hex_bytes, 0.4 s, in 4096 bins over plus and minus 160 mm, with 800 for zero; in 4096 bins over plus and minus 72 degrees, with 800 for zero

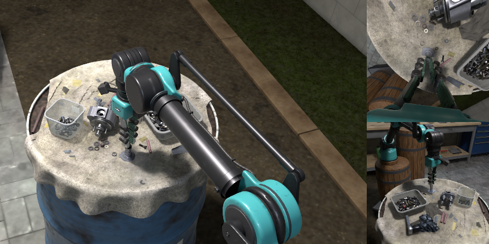R -52 935 896, 0 100 0, 65 0 76, 10. Camera 1009, 7 69 72, 99 -11 0

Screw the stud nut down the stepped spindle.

800800800800800800D93
